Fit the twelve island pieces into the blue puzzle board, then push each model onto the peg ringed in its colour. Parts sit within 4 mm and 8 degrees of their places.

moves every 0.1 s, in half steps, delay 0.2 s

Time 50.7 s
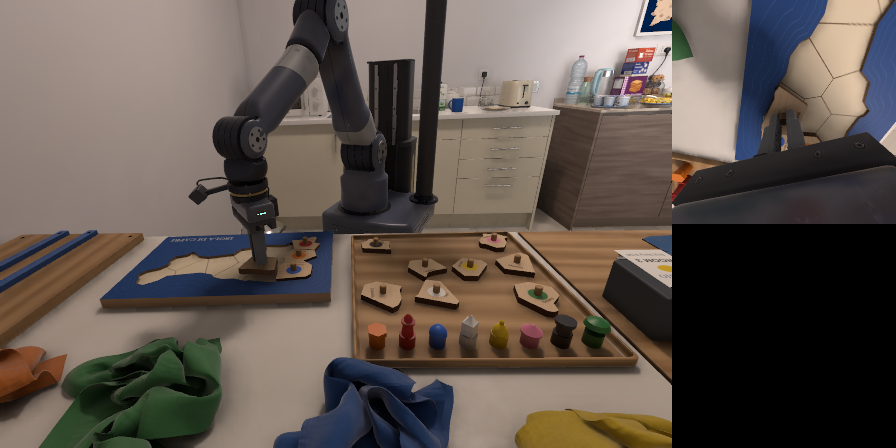C524 R462581389500600500447500585010e495472449

R500510503
R502510501
R502508501
R502506501
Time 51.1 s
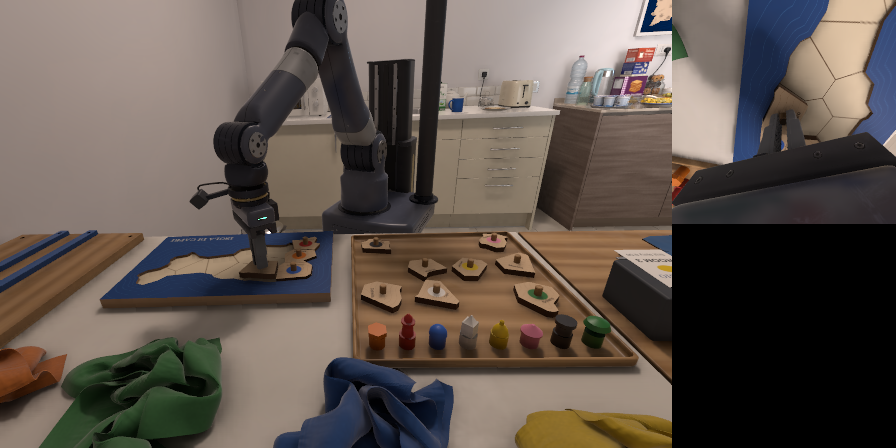C524 R462583389500600500447500585010e494473448

R502504501
R500502500
R500502500500500500511
hold
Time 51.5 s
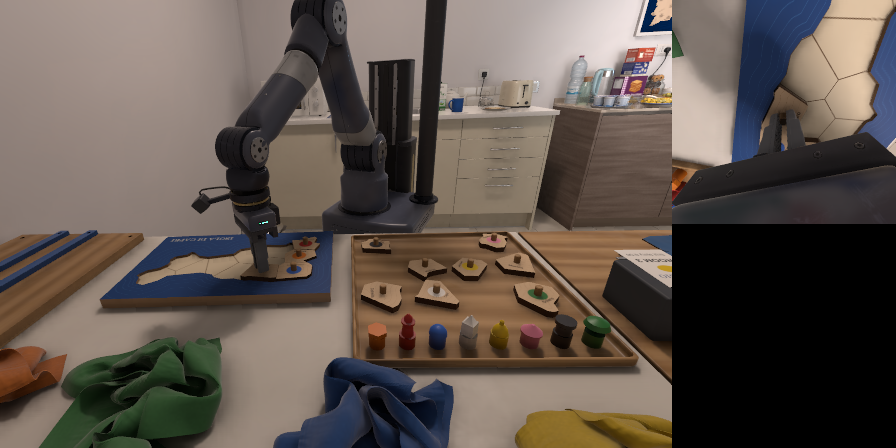C524 R462585389500600500447500585010e494474447

hold
hold
hold
hold
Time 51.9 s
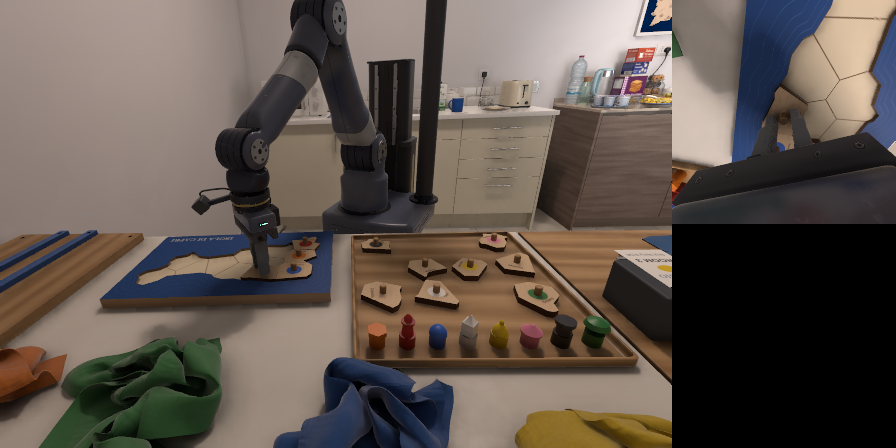C524 R462585389500600500447500585021e494474447

R500484503500500500509
R503470502
R518464503
R539466504500504500500
R568476505500510500500
R593484505500516500500
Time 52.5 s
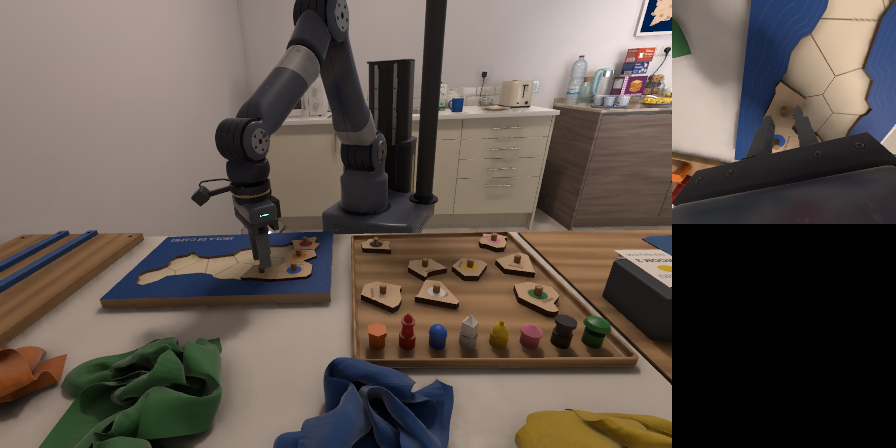C524 R464581389500600500447500585030e496472449

R601492506500520500500
R603494507500520500500
R603496507501520498500
R603498507500522497500
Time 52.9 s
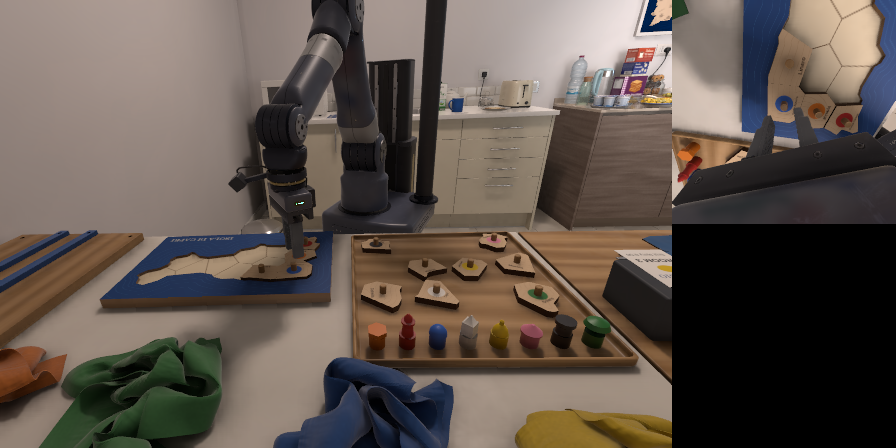C524 R482577390499600500457500590030e505467454

R601498506498522499500
R603500507500522500500
R604502506500522500500
R603504505501522498500
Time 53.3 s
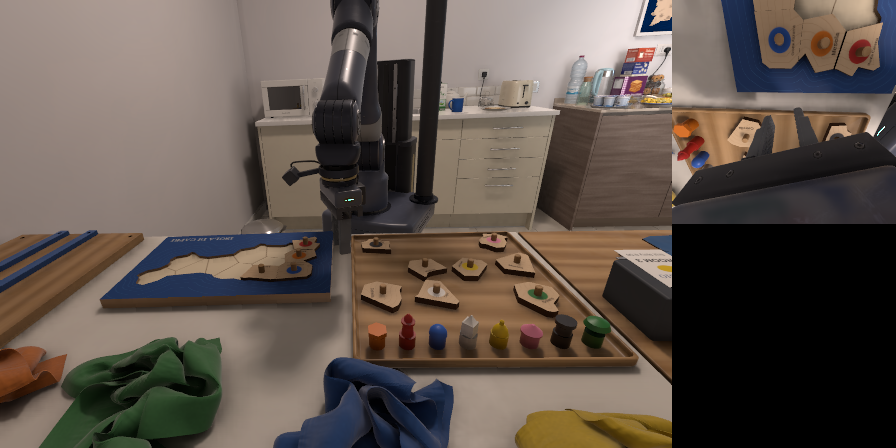C524 R505576391500600500472500596030e514465457

R600504505500522497500
R597508506498520499500
R584512506500516500500
R568516505501510498500
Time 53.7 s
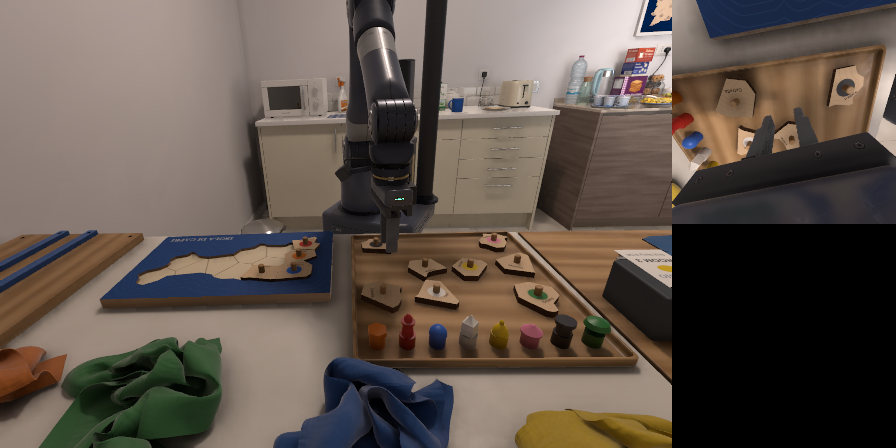C524 R527577393500600500488500599030e522465458

R540516502
R520516502
R506510502
R502502501
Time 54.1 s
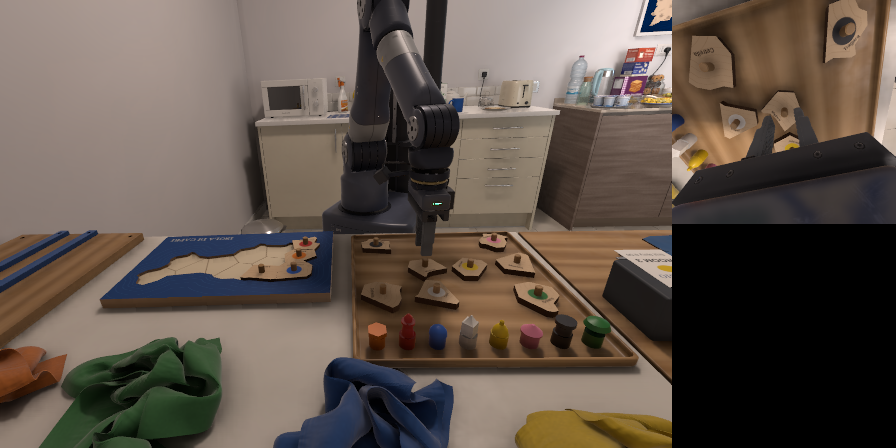C524 R543581394499600500496500600030e527466455

hold
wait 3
R496498502
hold
hold
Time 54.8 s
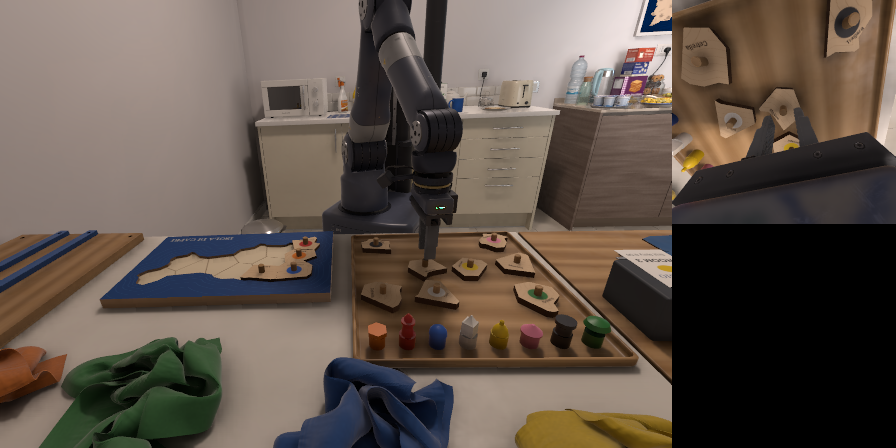C524 R544582394500600500496500600030e528466454

hold
R497508500
R498518499
R500524500
R499524502500500500492
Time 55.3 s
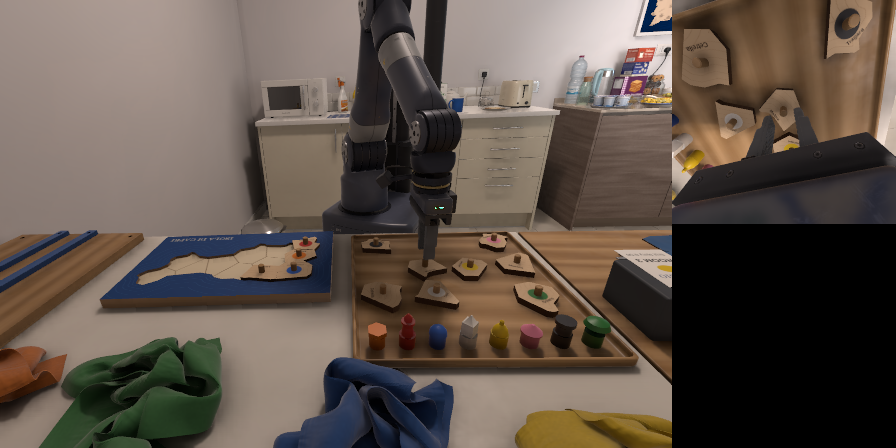C524 R543583394500600500496500600030e528467454

R499518502
R498512503
hold
hold
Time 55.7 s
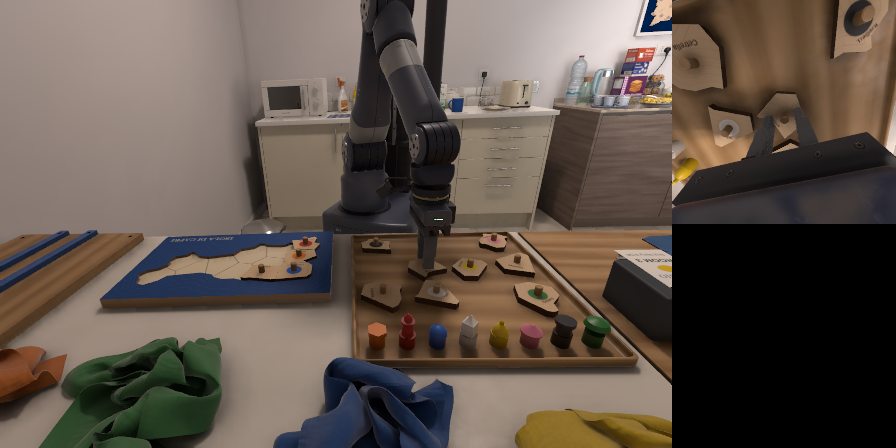C524 R543588394500600500496500600030e529468451

hold
R499498502500500500477
hold
hold
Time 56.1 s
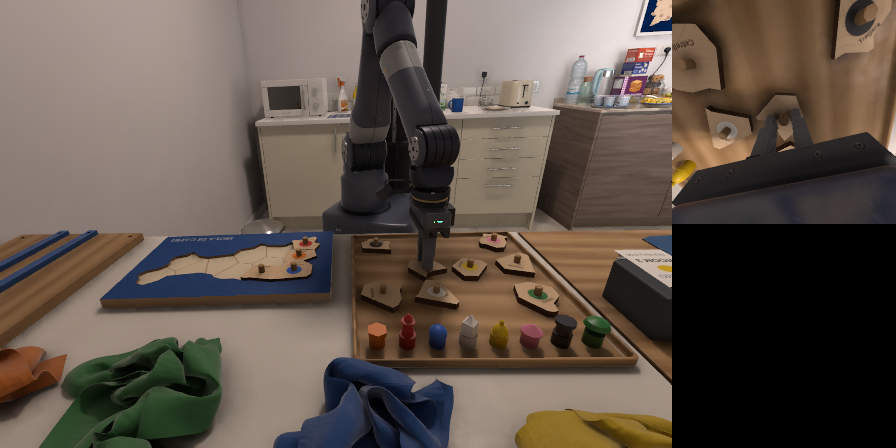C524 R543588394500600500496500600022e529468450

hold
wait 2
R499484502
R496466502498496499500
R481446506498480499500
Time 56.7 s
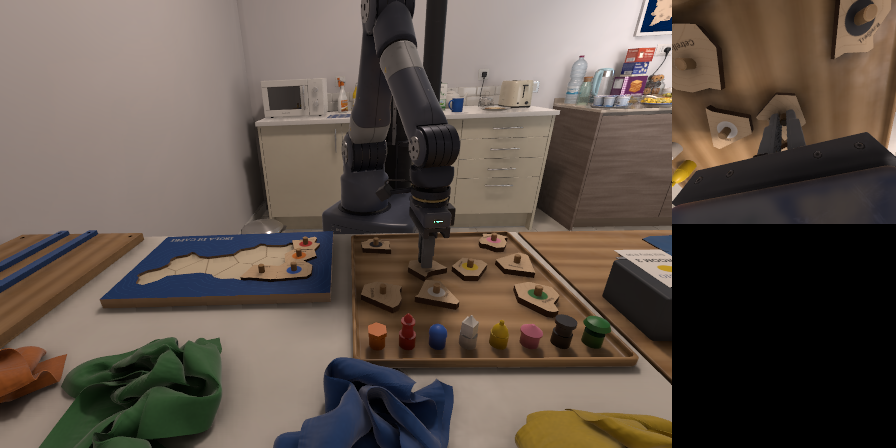C524 R543588394500600500496500600010e529468450

R465438512500460500500
R450450515500444500500
R441470517500434500500
R436486518502430501500
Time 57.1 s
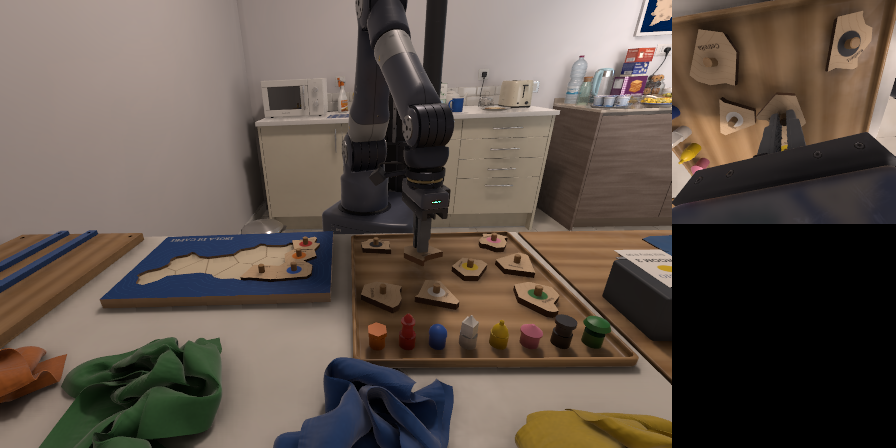C524 R540578395500600500481500598010e526465458

R433494518500428500500
R433498521500428500500
R433500521499428502500
R432500520499428502500
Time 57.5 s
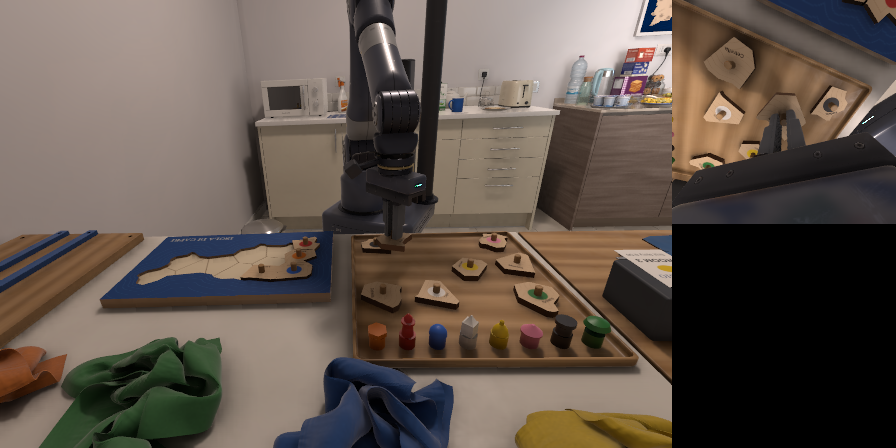C524 R526574398501600500434500575010e521462464

R432500520500430500500
R434498519500428500500
R434498519499428502500
R433498521499428502500
